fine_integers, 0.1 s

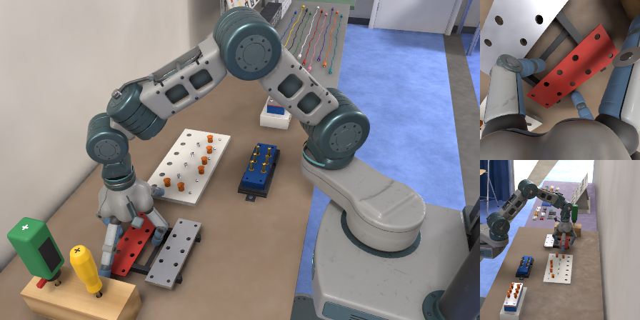R 556 148 25, 0 0 -100, 100 6 0, 74, tips 0 -46 157, 124 0 138, 0 47 157, -124 0 138. Base. Camera 164 562 654, 26 -73 -63, -94 -33 -1
55588,14844,2542,21556,22838,-91,7392,0,-4637,15719,12417,0,13799,0,4655,15735,-12365,0,13844,0,0,0

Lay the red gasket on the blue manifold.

55595,14843,2545,21557,22838,-92,6597,0,-4237,15719,12327,0,13863,0,4155,15735,-12358,0,13851,-3,0,1
